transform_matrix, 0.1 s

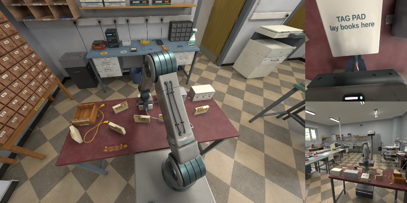R 528 116 46, -3 0 -100, 0 -100 0, 11. Base. Head -9 49. Camera 0 139 730, 65 -10 -75, -15 -99 0
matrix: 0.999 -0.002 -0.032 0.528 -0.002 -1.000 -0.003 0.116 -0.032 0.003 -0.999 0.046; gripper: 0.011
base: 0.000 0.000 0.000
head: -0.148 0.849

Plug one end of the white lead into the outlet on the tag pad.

matrix: 1.000 -0.002 -0.008 0.538 -0.002 -1.000 0.004 0.117 -0.008 -0.004 -1.000 0.047; gripper: 0.000
